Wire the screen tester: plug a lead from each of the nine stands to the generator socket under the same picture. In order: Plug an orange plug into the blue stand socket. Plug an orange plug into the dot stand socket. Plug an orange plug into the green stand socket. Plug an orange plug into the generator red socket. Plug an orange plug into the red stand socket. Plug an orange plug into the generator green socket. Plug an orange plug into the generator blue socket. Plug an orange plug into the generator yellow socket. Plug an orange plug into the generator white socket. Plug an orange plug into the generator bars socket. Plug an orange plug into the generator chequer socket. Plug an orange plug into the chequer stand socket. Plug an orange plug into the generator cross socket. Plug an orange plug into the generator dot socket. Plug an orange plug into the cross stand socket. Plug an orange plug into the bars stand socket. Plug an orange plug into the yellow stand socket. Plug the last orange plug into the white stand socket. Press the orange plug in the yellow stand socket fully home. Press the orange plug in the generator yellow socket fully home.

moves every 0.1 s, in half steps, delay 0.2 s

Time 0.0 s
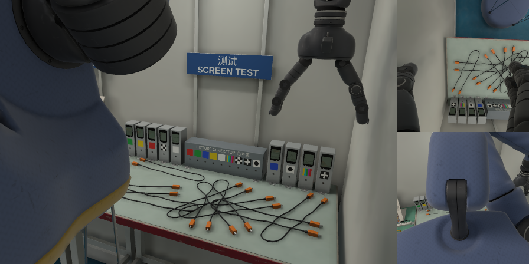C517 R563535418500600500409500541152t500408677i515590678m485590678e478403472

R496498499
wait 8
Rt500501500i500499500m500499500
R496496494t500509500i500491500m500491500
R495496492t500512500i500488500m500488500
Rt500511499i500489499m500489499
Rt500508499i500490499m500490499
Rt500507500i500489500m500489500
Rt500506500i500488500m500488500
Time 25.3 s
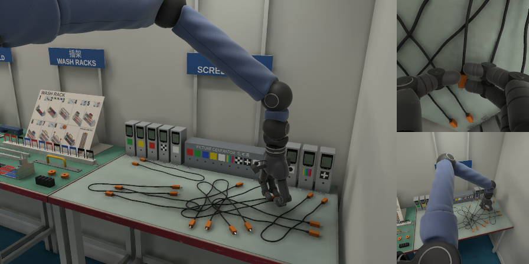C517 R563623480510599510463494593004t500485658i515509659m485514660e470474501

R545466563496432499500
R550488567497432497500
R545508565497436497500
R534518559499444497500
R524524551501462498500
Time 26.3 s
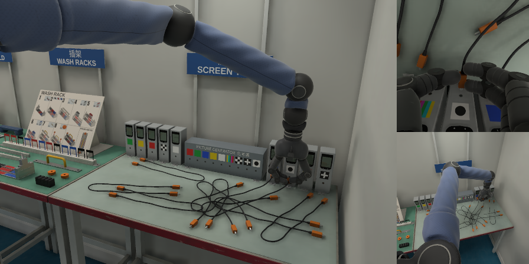C517 R580623507504599511407499536004t500485658i515509660m485514660e478489496

R499496497
hold
R498496499
R499494502498498499500
R502492505496498501500
R502492507497498501500
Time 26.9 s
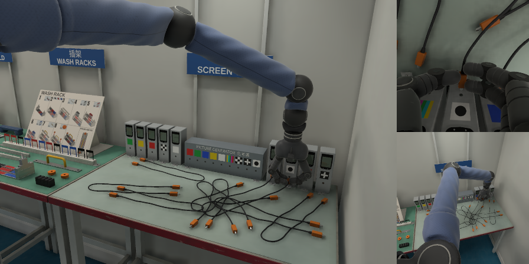C517 R581624507504599511407500537004t500485658i515509660m485514660e478490496

R502494507497498501500
R501494509
R501496509
R503496510
R505496510
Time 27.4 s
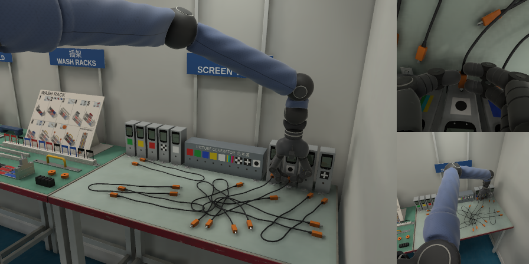C517 R582623510503600509406500535004t500485658i515509660m485514660e479490495

R504496512
R505496515
R505496515
R505496517
hold
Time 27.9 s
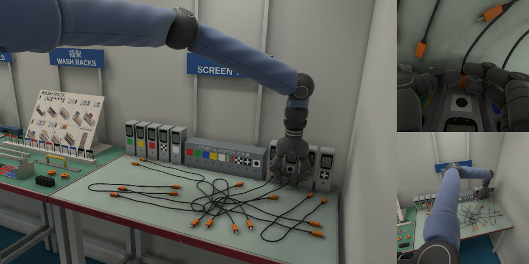C517 R582623511503600508406500535004t500485658i515510660m485514660e480491494

hold
hold
R501496504
R498496499
R497496497
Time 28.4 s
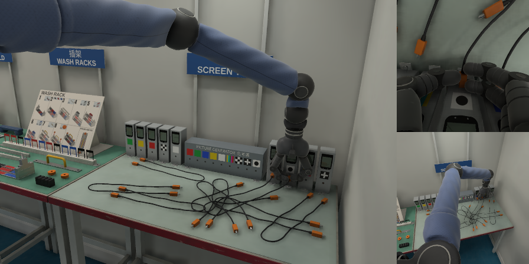C517 R583623512503600509406500535004t500485658i515510660m485514660e480491494

R497496497
R497496497
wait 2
Rt500517489i500487492m500485492
Rt500507495i500496496m500494496
Rt500496499i500508499m500504499
Rt500492500i500512500m500508500
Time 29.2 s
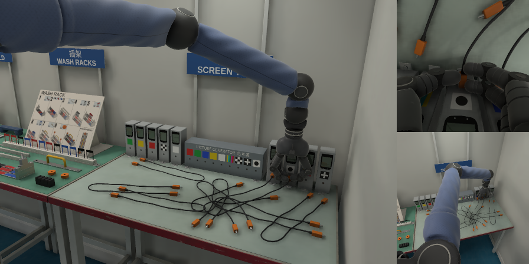C517 R583623512503600509406500535004t500485658i515510660m485514660e480491495

Rt500491501i500512501m500508501
Ri500507501m500506501
Rt500498501m500502501
hold
R493488495i500499500m500499500
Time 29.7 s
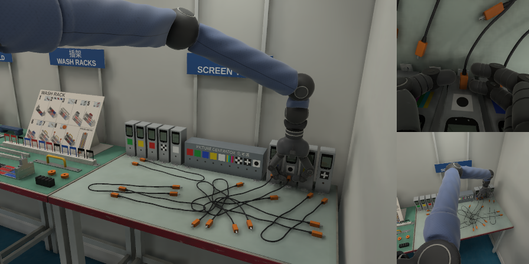C517 R583623511503600509406500535023t500476659i515522660m485522660e480491495

R487474489
R470462483500508500500
R448458479502520501500
R422458480502532501500
R403462480502540501500
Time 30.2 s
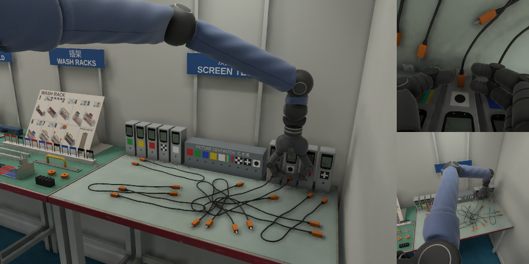C517 R579618509504600509408500539022t500477659i515521660m485522660e474484499

R392470482502542501500
R387478483501544503500
R385484482499546502500
R385490484499546502500
R383494488502544501500
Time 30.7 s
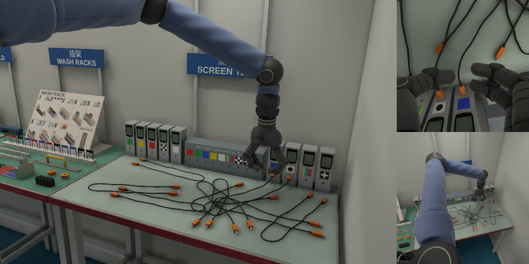C517 R552610504507599510429498571022t500477659i515521660m485522660e450469511

R385496488502544501500
R384498490501544503500
R385502488501546503500
R385508488501546503500
R384510490502544501500
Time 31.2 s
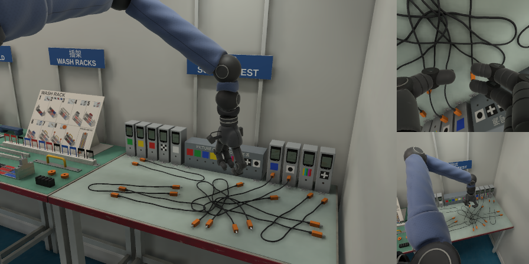C517 R521610500510599509465495593022t500477659i515521660m485522660e425460518

R386514491502544501500e417488511
R388518492502544501500
R396524492501534503500
R407530494499520502500
R422534493
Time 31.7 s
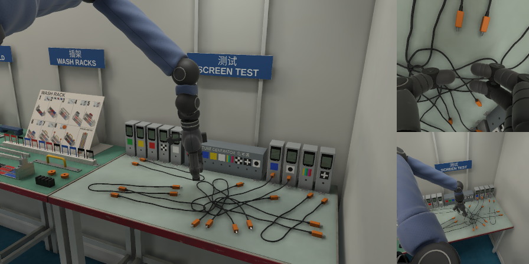C517 R491614498513599507505493600022t500477659i515521660m485522660e401457520

R440536495500502500500
R461534496
R479528499
R491520497
R496508499
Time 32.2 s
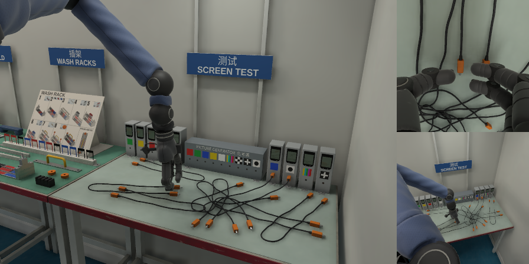C517 R475624496513599506512493599022t500477659i515521660m485522660e390464522

hold
hold
hold
R497508497t500505500i500495501m500495500
R499520497
R499524497500498500500i500495500m500495500
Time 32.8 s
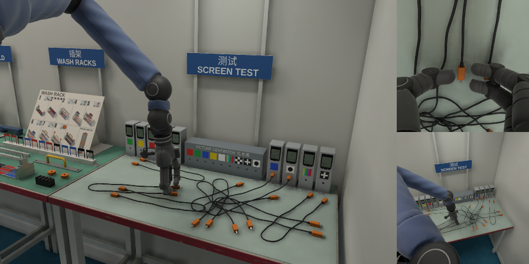C517 R474627496513599506511493599022t500477659i515521660m485522660e390466522

R499520497t500504500i500494500m500495500
R496510499i500494500m500495500
R496502499t500504500i500494500m500495500
R496500499t500499499i500494499m500500499
Rt500500499i500499499m500499499
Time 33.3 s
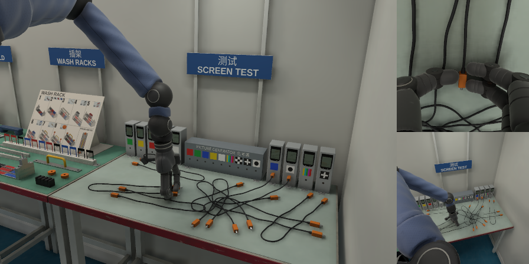C517 R474632496512599506511493599008t500483659i515512661m485515660e392470523

Rt500507495i500494496m500493496
Rt500515491i500489493m500487494
Rt500520488i500484491m500483492
Rm500484492
hold
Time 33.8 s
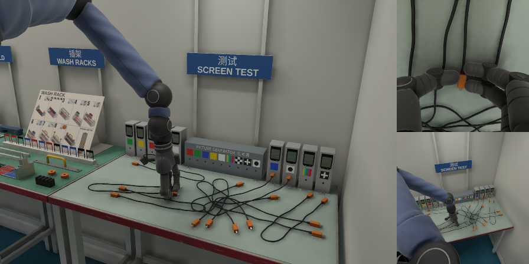C517 R474632496512599506511493599005t500484658i515510659m485513659e392470523

hold
Rm500484492
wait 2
R499484502
R498470506500496500500e501478496
R498460510498480499500e491474497
R498456512496462499500e489476496
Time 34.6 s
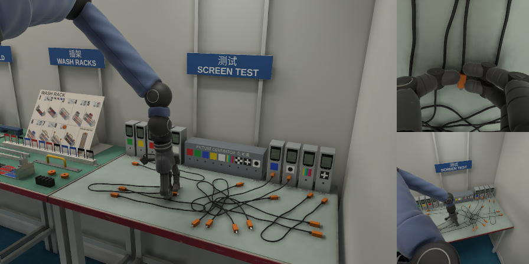C517 R474630497513599506510493599004t500484659i515509660m485513660e391468523

R498450518496450499500e487470495
R497448525496444499500e510444489
R499450532494442498500e511444487
R500454536496444499500e502460490
R499460533496450499500e510458489
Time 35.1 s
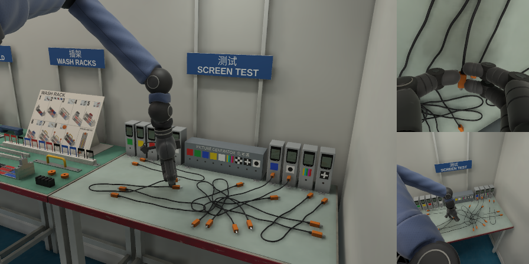C517 R474618502511599508470496595004t500484659i515509660m485513660e389456520

R497468531496456499500e517458489
R499476525498466499500e511478493
R500482519498476499500e501494498
R498488510500488500500
R497494503500496500500
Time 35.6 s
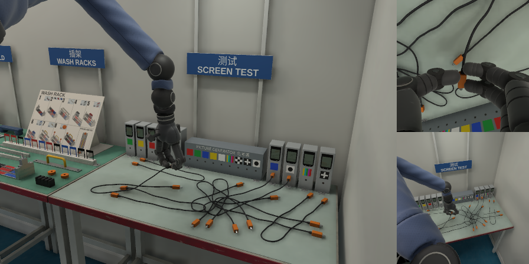C517 R474610510509599509434500575004t500484659i515509660m485513660e389448518

hold
hold
hold
hold
B500500504
B500500515
